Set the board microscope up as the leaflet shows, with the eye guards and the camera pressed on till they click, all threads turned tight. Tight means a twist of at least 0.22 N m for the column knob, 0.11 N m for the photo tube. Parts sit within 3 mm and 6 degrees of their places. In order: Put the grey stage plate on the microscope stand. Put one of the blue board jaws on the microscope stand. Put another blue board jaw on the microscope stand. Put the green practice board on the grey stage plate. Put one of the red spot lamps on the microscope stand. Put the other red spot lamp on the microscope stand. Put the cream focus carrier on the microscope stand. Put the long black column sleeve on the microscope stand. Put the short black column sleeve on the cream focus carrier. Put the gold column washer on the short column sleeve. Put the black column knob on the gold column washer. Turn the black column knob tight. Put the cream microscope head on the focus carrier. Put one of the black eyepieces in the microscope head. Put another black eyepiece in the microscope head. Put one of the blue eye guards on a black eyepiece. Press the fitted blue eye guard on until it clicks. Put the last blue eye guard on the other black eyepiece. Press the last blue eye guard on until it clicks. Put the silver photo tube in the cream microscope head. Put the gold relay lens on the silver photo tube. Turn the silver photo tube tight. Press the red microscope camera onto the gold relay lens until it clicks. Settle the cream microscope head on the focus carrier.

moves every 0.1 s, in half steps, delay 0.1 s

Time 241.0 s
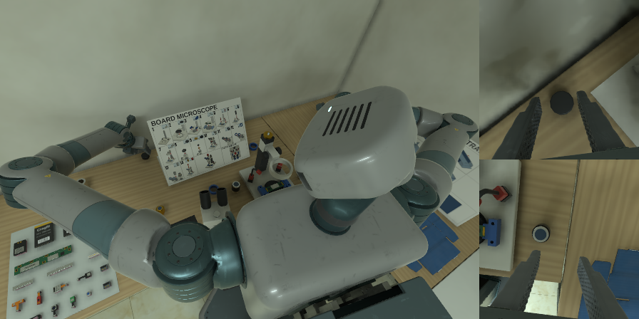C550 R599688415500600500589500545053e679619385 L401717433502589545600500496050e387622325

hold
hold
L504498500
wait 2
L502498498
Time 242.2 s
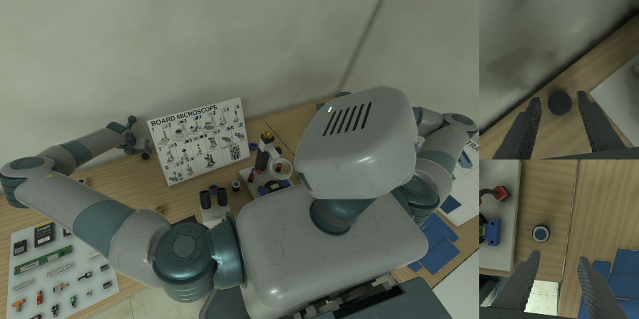C550 R599688415500600500589500545053e679619385 L402718433502589545600500495050e388623325

L500532498
L500524498
L500512498
hold
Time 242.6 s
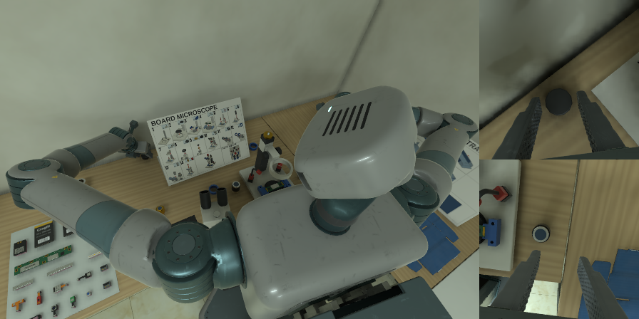C550 R599688415500600500589500545053e679619385 L402725433502589545600500495050e389627326

hold
L502498498500500500460
L502498498500500500460
L502498498500500500462
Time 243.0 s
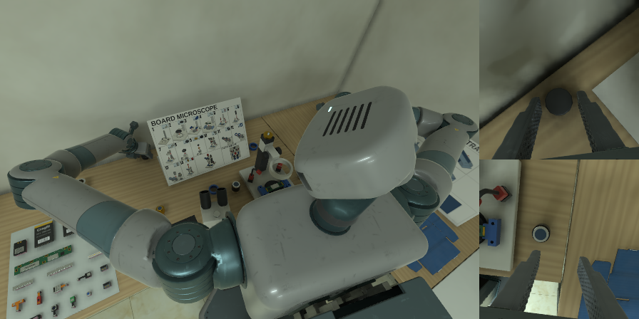C550 R599688415500600500589500545053e679619385 L401725433502589545600500495039e389627326

hold
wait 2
L500492484
L499488468
L496486442
